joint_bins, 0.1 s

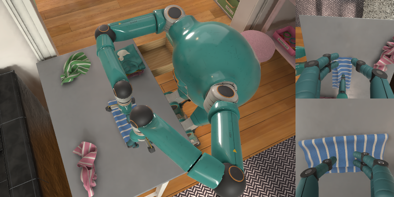R joints 121 32 -75 100 -90 91 0, 438 60 745, 0 -2 -100, 7 -100 2, 40, tips 0 -29 146, 12 28 146, -12 28 147. L joints 136 93 -82 125 -68 93 67, 423 254 871, -1 1 -100, 100 8 -1, 30, tips 0 24 145, 12 -22 147, -12 -22 147. Torso joints 277. Base. Camera 516 537 1740, -18 -46 -87, -94 33 2

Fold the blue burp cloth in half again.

127 128 127 129 126 127 130 80 128 128 128 128 128 128 128 128 128 128 128 128 128 128 128 128 61 128 128 128 128 128 128 128 128 128 128 128 128 128
